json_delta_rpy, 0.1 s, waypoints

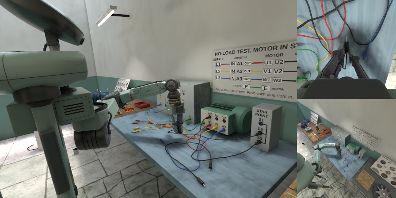R 661 26 70, -1 -10 -99, -100 7 0, 11. Base. Camera 142 -587 437, 49 84 -23, 85 -51 -8

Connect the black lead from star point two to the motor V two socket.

{"arm": {"position": {"x": 10.7, "y": -12.8, "z": 8.4}, "rotation": {"roll": 0.0, "pitch": 0.0, "yaw": 8.3}, "grip": 0.00}, "base": {"forward": 0.3, "left": 0.1, "turn_left": 0.0}}
